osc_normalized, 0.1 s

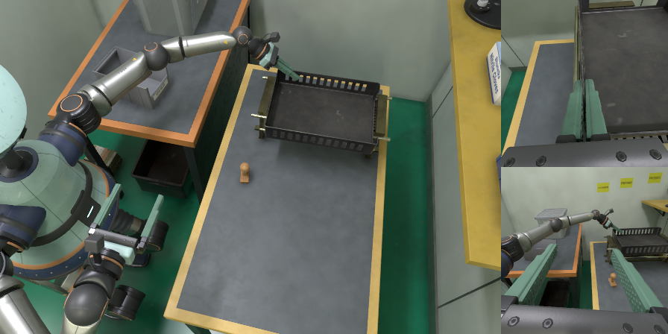R 382 -39 1197, -2 99 -12, 99 1 -13, 80. L 628 622 957, 83 0 -56, 2 -100 3, 3. Camera 693 -329 1886, -12 51 -85, 97 23 0

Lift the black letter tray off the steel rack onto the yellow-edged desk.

[0.064, 0.065, -0.054, -0.046, 0.013, -0.097, -0.78, 0.004, -0.072, 0.001, 0.000, 0.000, 0.000, 1.00]
